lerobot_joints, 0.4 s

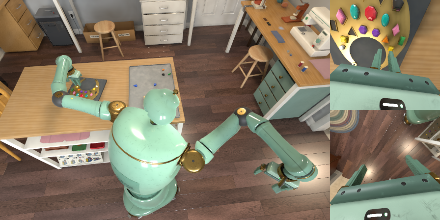R joints 129 13 62 108 15 132 3, 258 -565 193, 0 0 -100, 0 100 0, 110. L joints 93 121 -75 77 135 -113 21, 202 741 55, 0 0 -100, -44 90 0, 19. Torso joints 147. Base. Camera -139 -261 1009, 45 30 -84, 56 -83 0
{"right_j1.pos": 128.8, "right_j2.pos": 12.6, "right_j3.pos": 62.1, "right_j4.pos": 108.2, "right_j5.pos": 15.2, "right_j6.pos": 131.7, "right_j7.pos": 2.7, "right_grip.pos": 100, "left_j1.pos": 92.8, "left_j2.pos": 120.5, "left_j3.pos": -75.3, "left_j4.pos": 76.7, "left_j5.pos": 134.7, "left_j6.pos": -112.9, "left_j7.pos": 20.6, "left_grip.pos": 17, "t1.pos": 146.6, "forward.pos": 0.0, "left.pos": 0.0, "turn_left.pos": 0.0}

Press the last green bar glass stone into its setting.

{"right_j1.pos": 129.1, "right_j2.pos": 12.7, "right_j3.pos": 62.0, "right_j4.pos": 108.1, "right_j5.pos": 15.0, "right_j6.pos": 131.7, "right_j7.pos": 2.7, "right_grip.pos": 100, "left_j1.pos": 89.7, "left_j2.pos": 119.2, "left_j3.pos": -70.8, "left_j4.pos": 91.3, "left_j5.pos": 136.4, "left_j6.pos": -112.1, "left_j7.pos": 32.0, "left_grip.pos": 17, "t1.pos": 145.3, "forward.pos": 0.1, "left.pos": -0.1, "turn_left.pos": 0.0}
